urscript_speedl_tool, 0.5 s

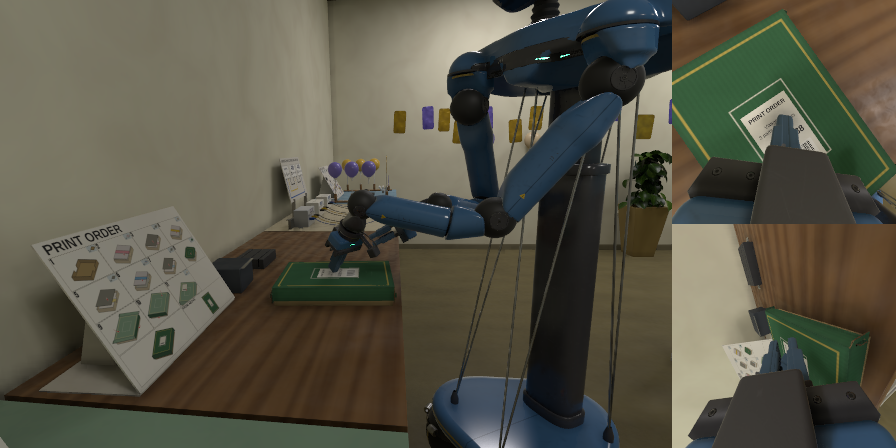R 111 276 1136, -88 47 6, 47 88 -3, 13. L -17 325 1028, -35 85 40, 75 0 66, 0. Base. Camera 395, -1 19 98, 100 4 0

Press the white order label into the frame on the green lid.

speedl(in_tool([0.000, 0.000, 0.000, 0.00, 0.00, 0.00]), a=5) # right
rq_move(219) # right
speedl(in_tool([-0.053, 0.058, -0.025, 0.00, 0.00, 0.00]), a=5) # left
rq_move(255) # left
set_base([0.000, 0.000, 0.000])
